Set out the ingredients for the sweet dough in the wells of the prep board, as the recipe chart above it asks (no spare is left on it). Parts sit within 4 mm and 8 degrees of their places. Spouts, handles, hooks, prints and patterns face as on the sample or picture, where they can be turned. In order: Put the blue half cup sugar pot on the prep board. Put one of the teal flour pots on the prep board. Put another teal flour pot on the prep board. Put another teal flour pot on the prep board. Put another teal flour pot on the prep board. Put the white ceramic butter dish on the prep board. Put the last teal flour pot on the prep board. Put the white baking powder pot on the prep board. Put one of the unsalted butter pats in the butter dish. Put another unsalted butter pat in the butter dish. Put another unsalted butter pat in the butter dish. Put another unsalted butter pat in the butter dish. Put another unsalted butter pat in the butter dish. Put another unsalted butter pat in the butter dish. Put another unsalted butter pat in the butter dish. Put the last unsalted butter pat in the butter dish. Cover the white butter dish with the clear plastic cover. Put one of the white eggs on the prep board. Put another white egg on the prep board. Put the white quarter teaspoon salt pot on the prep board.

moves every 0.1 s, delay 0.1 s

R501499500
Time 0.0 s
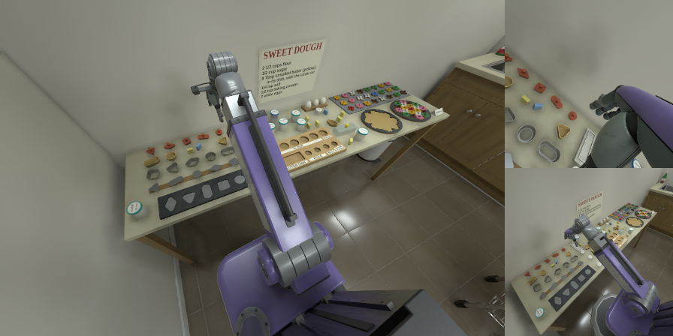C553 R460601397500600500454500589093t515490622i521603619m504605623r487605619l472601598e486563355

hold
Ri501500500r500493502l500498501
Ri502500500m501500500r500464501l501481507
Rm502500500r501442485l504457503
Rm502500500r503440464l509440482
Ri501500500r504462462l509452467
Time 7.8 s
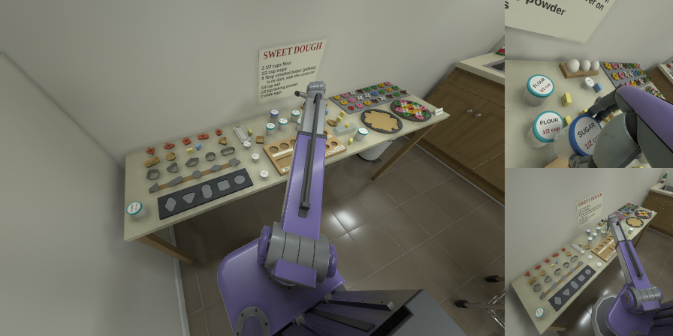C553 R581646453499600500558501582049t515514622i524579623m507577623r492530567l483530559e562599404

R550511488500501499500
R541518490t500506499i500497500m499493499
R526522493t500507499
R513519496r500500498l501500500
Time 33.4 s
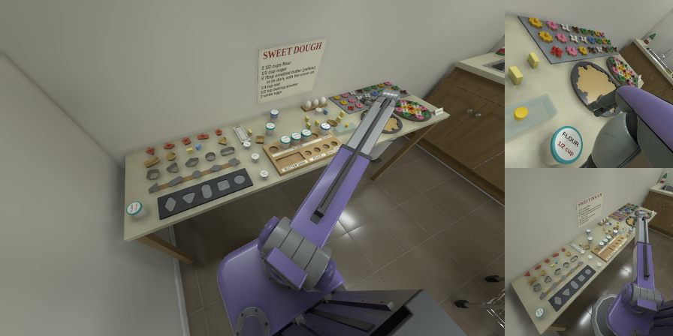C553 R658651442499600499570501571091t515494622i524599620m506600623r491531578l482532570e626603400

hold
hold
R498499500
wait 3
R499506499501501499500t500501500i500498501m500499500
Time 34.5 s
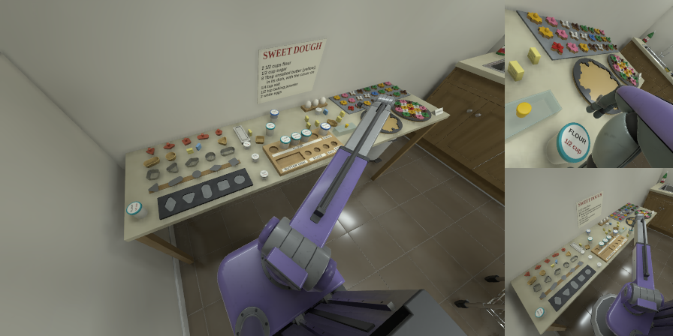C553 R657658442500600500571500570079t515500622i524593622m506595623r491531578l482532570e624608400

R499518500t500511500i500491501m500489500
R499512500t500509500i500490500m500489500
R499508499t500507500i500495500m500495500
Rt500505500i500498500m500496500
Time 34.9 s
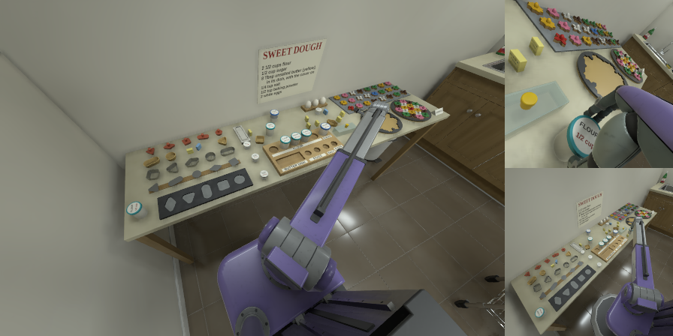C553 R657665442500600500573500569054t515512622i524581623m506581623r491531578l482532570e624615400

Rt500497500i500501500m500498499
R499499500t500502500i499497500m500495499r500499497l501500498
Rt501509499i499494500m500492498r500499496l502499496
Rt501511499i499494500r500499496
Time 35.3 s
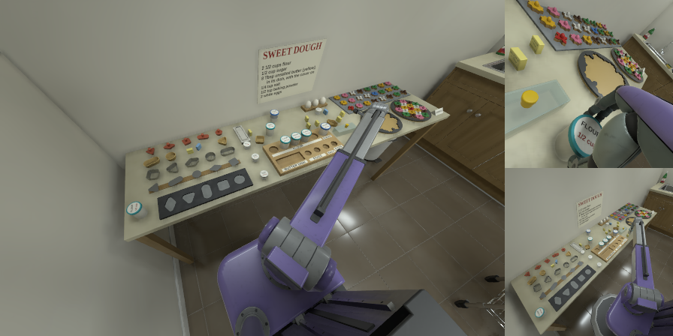C553 R657666442500600500573500569052t515512622i523580623m506579623r492531577l482532569e624616400

R500497499t501514497i500491499m500489498r500499496l502499496
R500491499r500499496l501499496
R499481499t500514497i500492499r500499496l501499496
R499467500500496500500r500499496l501500496
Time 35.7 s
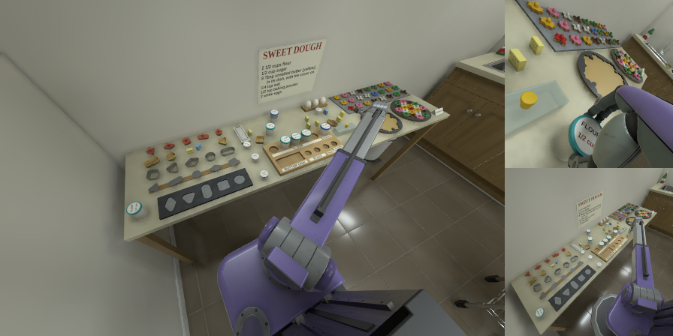C553 R657664442500600500573500569048t516514622i524577623m506577623r492530572l483531564e624615400

R497456499500491500500t500512498i500495500r500499496l501500496
R491450499500484500500t500509499m500492499r500499496
R480452499500480500500t499507499i500496500m500493499r500499496l500500497
R462467499500477500500t499506499i499497500m500494499r500500496
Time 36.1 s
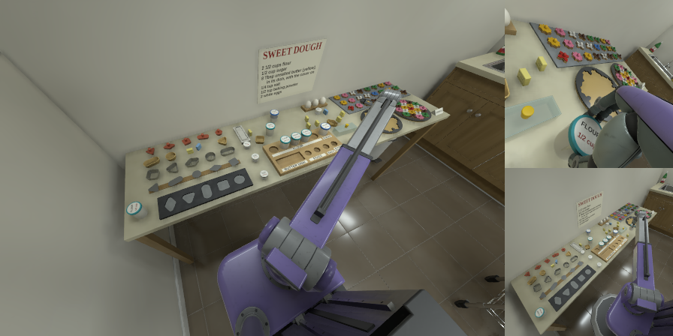C553 R655647442500600500561500579048t516514622i524577623m506577623r492528568l484530559e625602399

R445485500500475500500t499504499i499498500m500495499r500501498l500501500
R436497500500473500500t500503499i500499500m500496499l501501503
R434500500500472500500t500502499r499501502l500500505
R434500499500472501500i500499500r499501503l500500505
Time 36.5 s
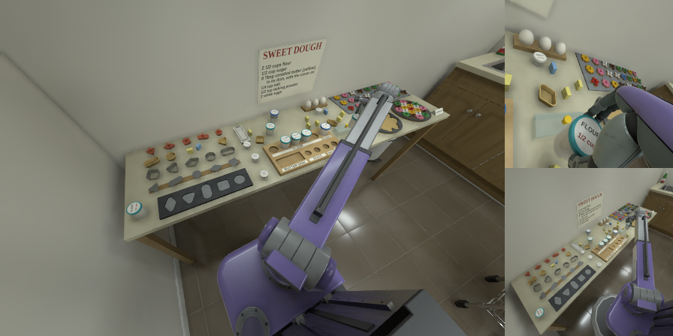C553 R634641442501600500531500595049t515513622i524578623m506577623r492529567l483531559e616595395

R434500499500472501500t500504499i500497500m500495499l500500505
R434500499500473501500t500509499i499495500m500493499r500500499l501500502
R434500500500473501500t500513498i499494499m500491498r500499496l501500498
R435501500500475501500t500512498l501500497
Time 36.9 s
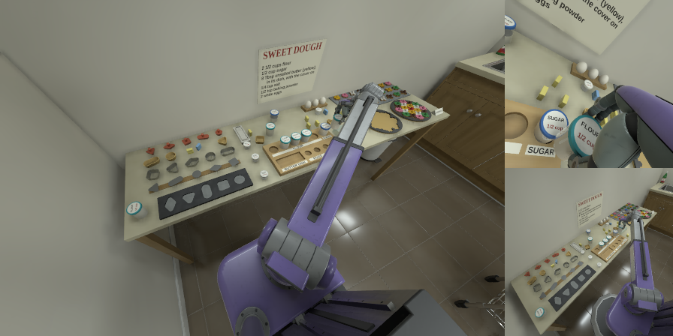C553 R606641441501600500489500599049t516513622i524577623m507577623r492529570l483531561e599595393

R439505500500477501500t500510499i500496500m500493499r500499496l501500497
R456520499500480501500t500507499i500497500r500500496l501500498
R476534500500484501500t499506499i500498500m499494499
R491536500499490501500t499504499m499495499r500501498l501500501
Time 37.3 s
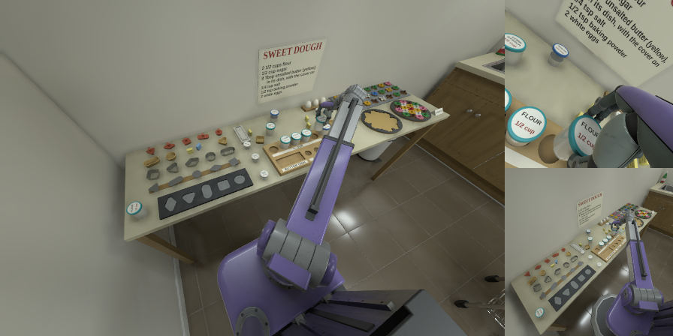C553 R589646441501600501465500594049t516513622i524577623m507577623r492529566l483531558e590598394

R497527500t499503499i500499500m500496499r500501501l500500503
R500513499500498500500t499502499i500499500r500501503l500500505
R500504499t499501499m500496499r499500504l500501506
Rt500503499m500495499
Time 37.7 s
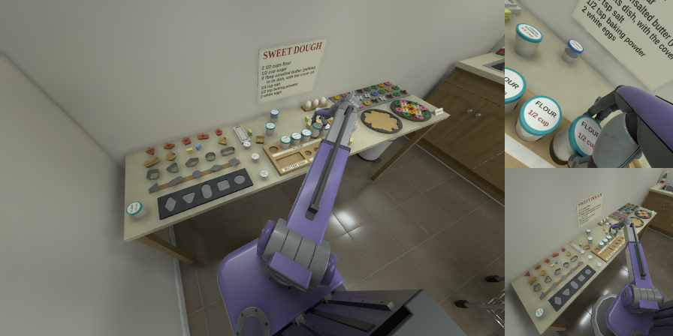C553 R588656441500600500458500591050t515513622i524578623m506577623r492530568l483530561e590607395

Rt500509499i499496500m500493498r500500499l501501502
Rt500514498i499494500m500491498r500500496l501500498
R500501500t500514498i499493500r500499496l501500496
R501504500t500512498i500495500r500499496
R502509500t500509499i500496500m500493499r500500496l501500497
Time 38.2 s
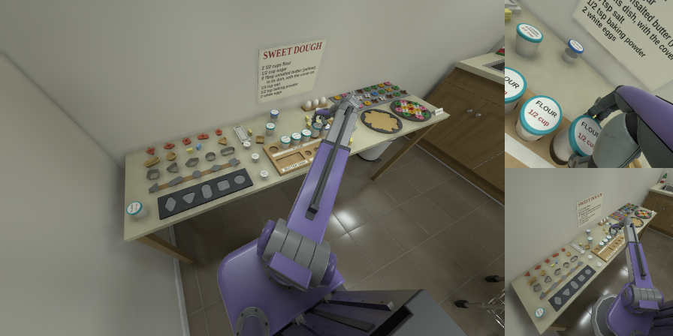C553 R588656441500600500458500591048t515513622i523577623m506577623r492529568l483531560e591608395

R501512499t500506499i500498500m500494499
R500513499t500504499i500499500m500495499l501500501
R499511499t500503500m499496499r500500501l500500503
R499507500t500502500i500499500r499500503l500500505
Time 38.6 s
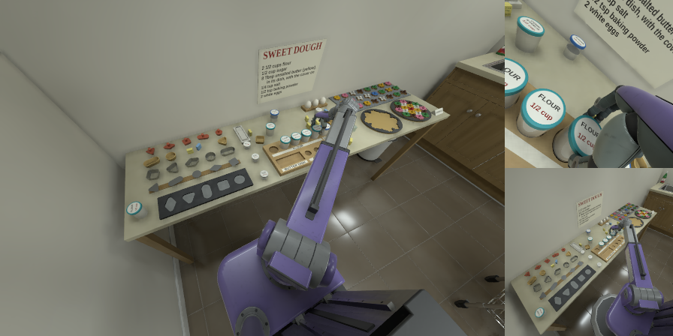C553 R588661441500600500458500591049t515513622i524578623m507577623r492529565l483531558e591611395

Rt500501499m500497499r499501504l500500506
Rr499501504l500501506
Rt499501500i500499500r500501504l500501505
Rt499506499i499498499m500496499r500500502
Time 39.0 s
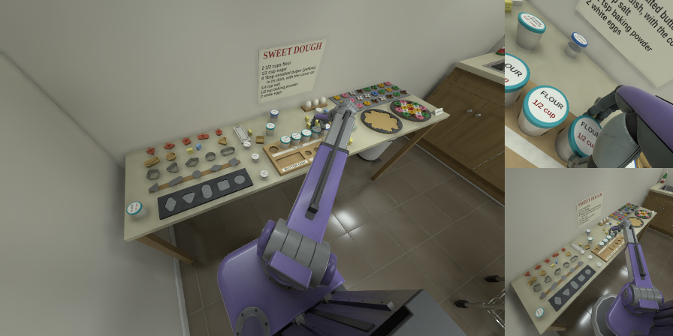C553 R588662442500600500458500591050t516512622i524578623m506577623r491530571l482531563e591613396

Rt500507499r500500499l501500501
R500500499500501500500t500502500i500499500m500499500l500500499
R500500500500502500500t500499500i501500501m500501500
Rt500498500i500501501r500500499l500500499
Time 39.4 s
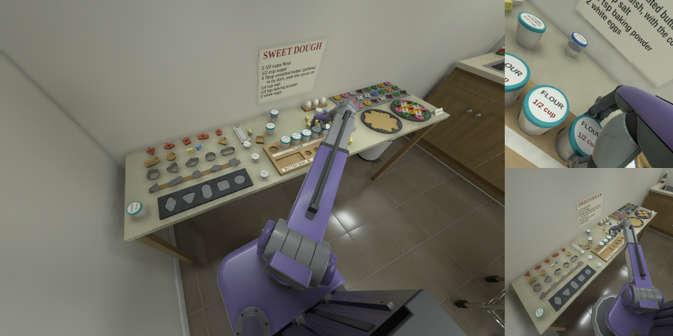C553 R588662442500600500459500591050t516513622i524578623m506577623r492530573l482531565e591613395

Rt500498500i500501500
Rt500498500i500501500m500501500
R500498499t500496500i500503500m500503500
R500492499500499500500t500494500i500508500m500508500r500500502l500500502
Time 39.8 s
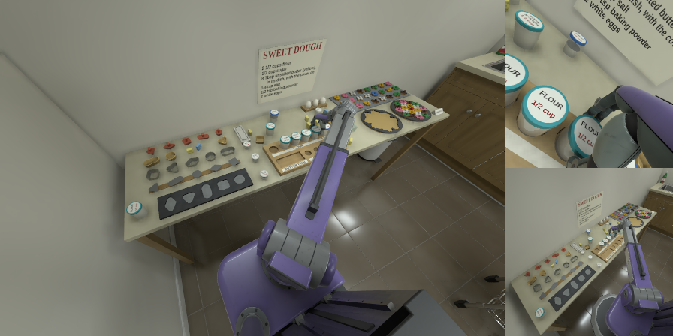C553 R588663442500600500460500592055t516510622i524580623m506579623r492530572l482531564e591613395

R500485499t500492500i500511499m500512500r500501503l500501502
R499475499500499500500t499490499i500511498m500513500l500501502
R499469500i500508499m500510500r500501503l500501505
R499471500t499497500r500500503
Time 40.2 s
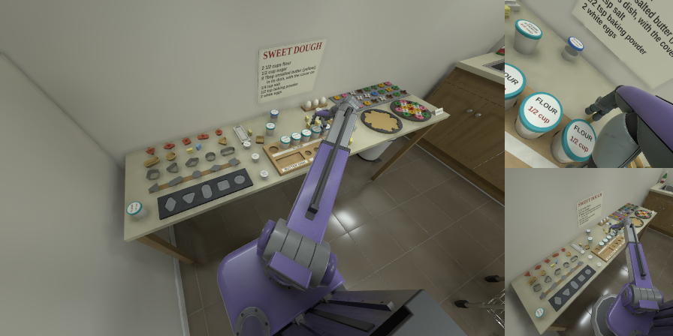C553 R588656441500600500459500591078t515499622i524592622m506592623r492531575l482532566e591609395

R500478500l500501502
R500488499t500502500l500500502
hold
hold
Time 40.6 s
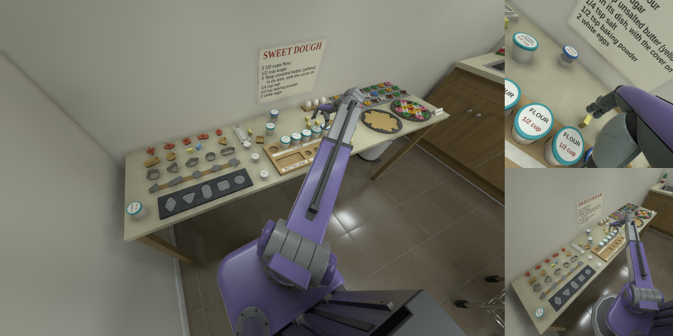C553 R588648442500600500459500591082t515499622i524595622m506596623r492531578l482532570e591601396

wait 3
R500497499
R500491499e500492500
R499483500e500484500
R499476500e500477500
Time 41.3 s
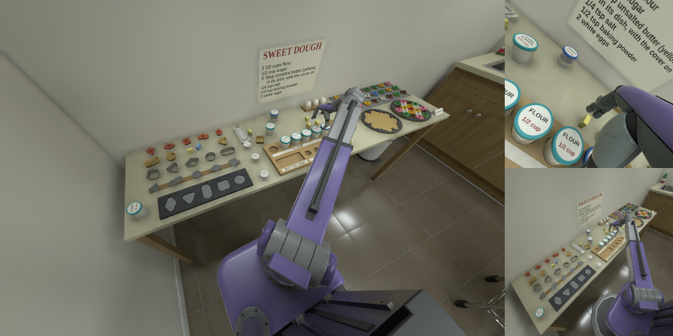C553 R588647441500600500459500591081t515499622i524595622m506596623r492531578l481532571e591600396

R499474499e500475500
R500474499e500475500
R500476499e501477500
R500476500e500476500
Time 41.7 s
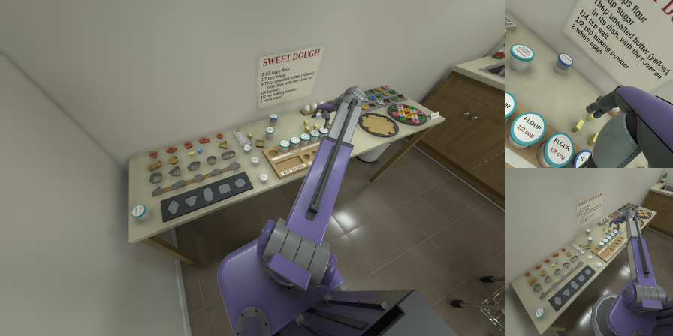C554 R594642438500600500458500591081t515499622i524595622m506596623r492531578l481532571e597595392

R499475500e500476500
R499479499e500480500
R499483499e500483499
R500490499e500490500
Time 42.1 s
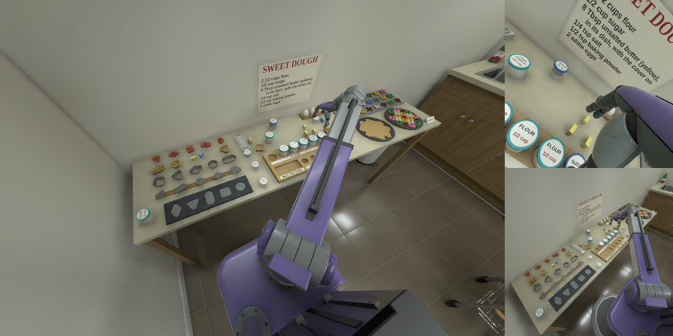C553 R588641442500600500459500591081t515499622i524595622m506596623r492531578l481532571e590593397

hold
hold
hold
hold
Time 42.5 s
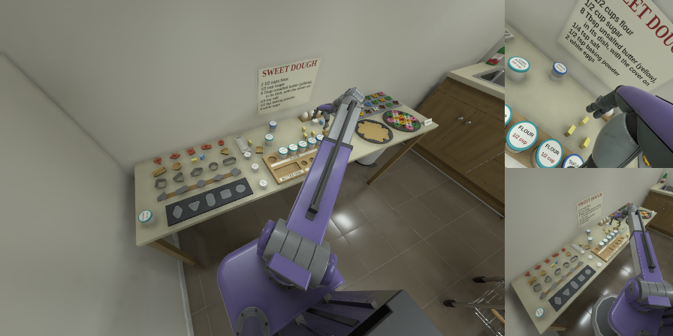C553 R592649439500600500460500592081t515499622i524595622m506596623r492531578l481532571e594602394

hold
R492501500500498500500t500498500i500502499m500502500
R482505501500495500500
R468510503500490500500
R458513504501485500500
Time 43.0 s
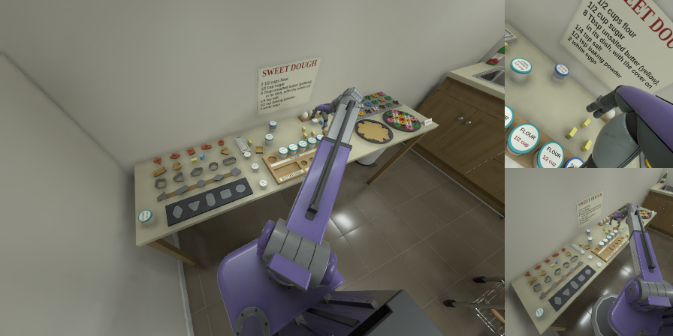C553 R589650440500600500457500590083t515498622i524596621m506597623r492531578l481532571e592602394

R447516504501480500500
R441519504500477501500
R438520505500475501500
R438520505500473501500
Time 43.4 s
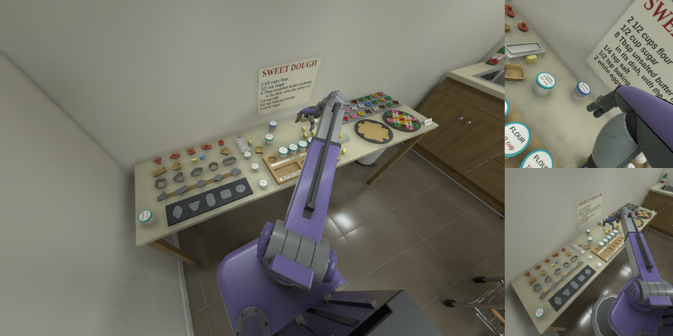C553 R570657442500600501436500577084t515498622i524597621m507597623r492531578l481532571e581608399

R439520505500471501500
R440519505500471501500
R441519506500471501500
R441519506500471501500
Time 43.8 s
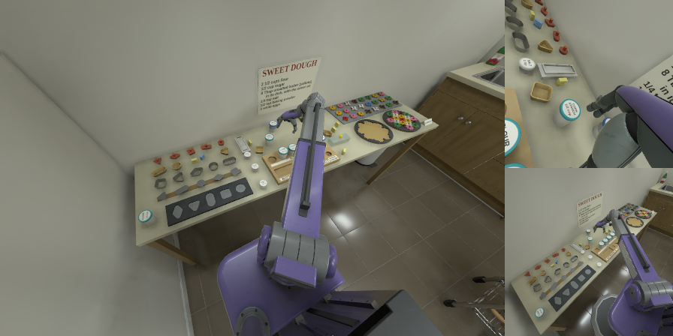C553 R546665444500600501412499548084t515498622i524597621m507597623r492531578l481532571e566615409

R442518505500471501500
R441519505500472501500
R441519505500472501500
R439520506500472501500
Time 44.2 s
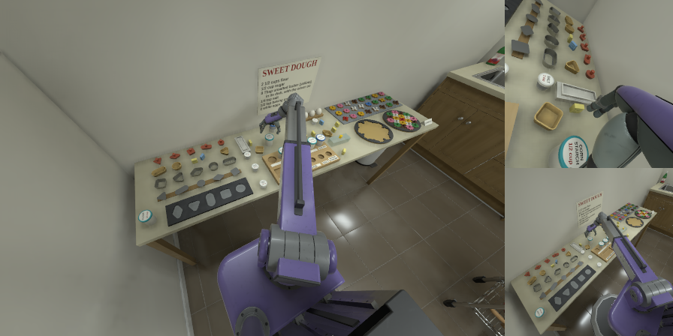C553 R523673446499600501401499510084t515498622i524597621m507597623r492531578l481532571e548622422

R439520505500474501500
R439519505500476501500
R444517504499480501500
R451516504499483501500
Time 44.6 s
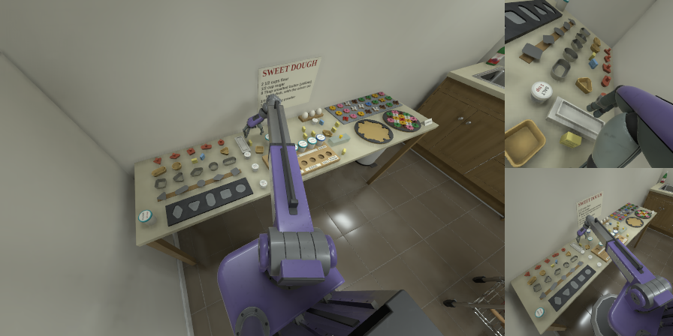C553 R499681448498600500403498474084t515498622i524597621m507597623r492531578l481532571e526629434

R463512503500489501500
R475507502
R487503500
hold
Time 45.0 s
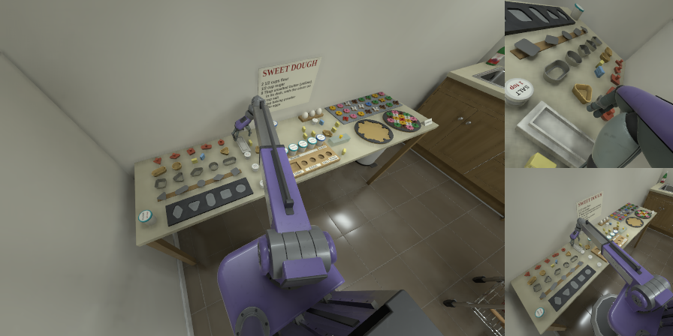C553 R483686450498600499409498458084t515498622i524597621m507597623r492531578l481532571e511634440

hold
hold
hold
hold
R503499499
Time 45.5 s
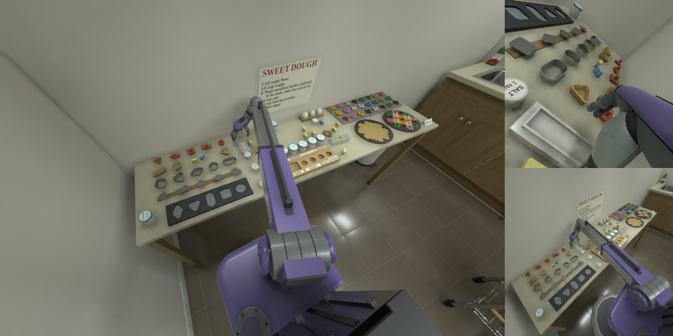C553 R482687450498600499409497459084t515498622i524597621m507597623r492531578l481532571e510635440

hold
hold
hold
R500510499t500502500i500499500m500499500
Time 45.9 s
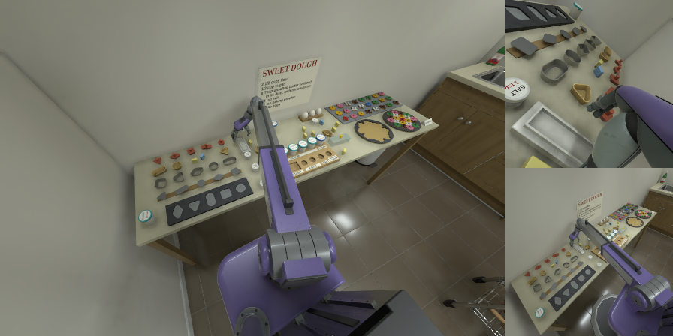C553 R482687450497600499409497459084t515498622i524597621m507597623r492531578l481532571e510635440

R500521499t500505500i500495501m500496500
R500527499t500508500i500492502m500492500
R501523499t500510500i500492501m500490500
R501517499t500511500i500491501m500489500
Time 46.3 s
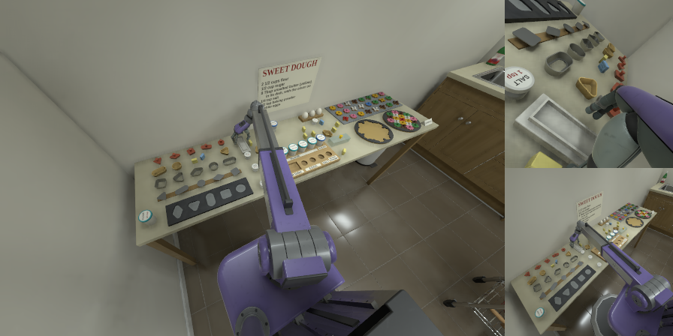C553 R482695450498600499409497459072t515504622i524591623m506592623r492531578l481532571e510641441

R501509499t500509500m500489500
Rt500507500i500494500m500495500
Rt500498501m500496500
Rt500493500i500496500m500500499
Rt501503499i499498500m500496499r500500499l501500499
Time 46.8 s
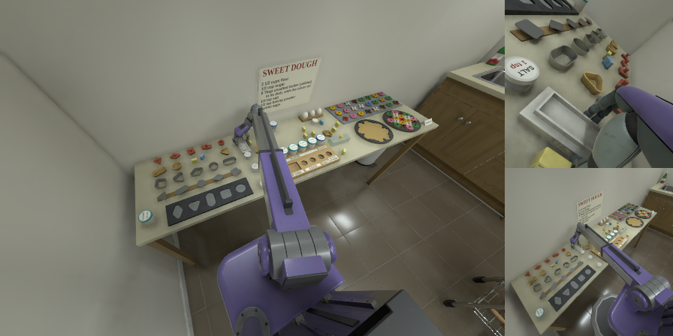C553 R482698450497600499409497459056t515511622i524582623m506582623r492531578l481532571e510645441

Rt501514498i499494500m500492498r500499496l501499497
Rt501522497i499491500m500489498l502499496
Rt501519497r500499496l502499496
R500497499t501521496i499488499m499486497r500499496l502500496
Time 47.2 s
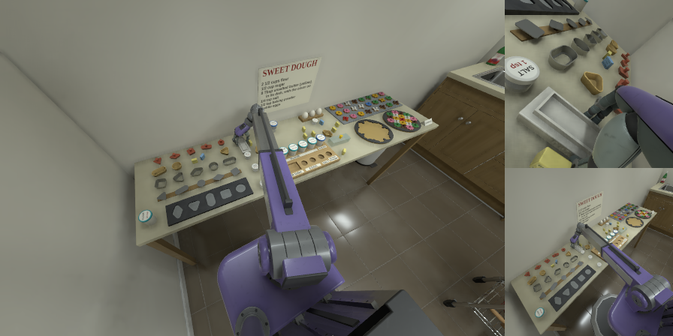C553 R482699450498600499409497459053t515512622i524580623m507580622r492530575l483531567e510645441

R500490499r500499496l502500496
R500480499r500499496l501499496
R501465498m500487498r500499496l501499496
R502453496
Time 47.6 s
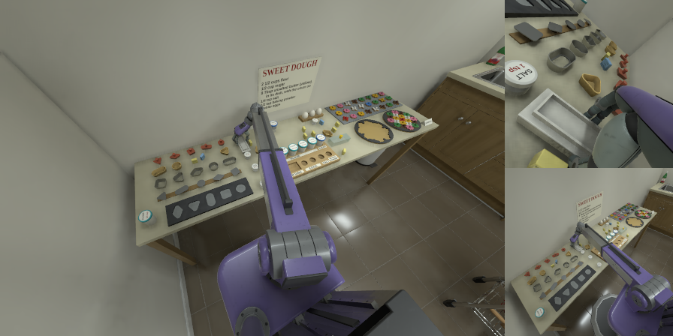C553 R482696450498600499409497459052t515512622i523579623m506579622r492529572l484531562e510642440

R507449485t501519496i500490499m500488498r500499496l500500498
R512454472t500518497r500499496
R517468460t500517497i499491500m500489498r500500496l500501499
R518483457t500516497i499492500m500490498l500501499
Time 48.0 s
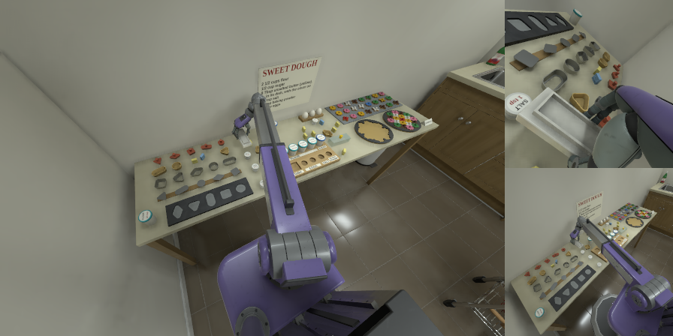C553 R485678445497600500409497459053t515512622i524580623m506580623r492528568l483530559e512627434

R516493463t500514497r500500497l500501499
R512497473t500516497
R507499485t501519496i499490499m499488497r500500497
hold
